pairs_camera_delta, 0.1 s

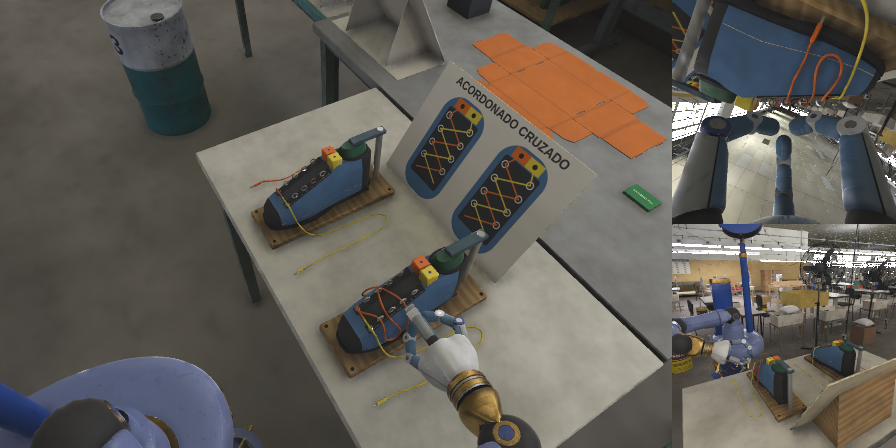R 136 156 763, -31 -48 82, -95 19 -24, 13, tips 0 -14 133, 13 8 133, -13 7 133. Base. Camera 856, 0 -61 -79

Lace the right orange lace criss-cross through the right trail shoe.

position x=-6 y=-1 z=+8 rotation rx=+4.5 ry=+1.1 rz=-8.4 grip=-1 thumb thumb_x=+0 thumb_y=+0 thumb_z=+0 index index_x=+0 index_y=+0 index_z=+0 middle middle_x=+0 middle_y=+0 middle_z=+0 | base forward=+0 left=+0 turn_left=+0.0
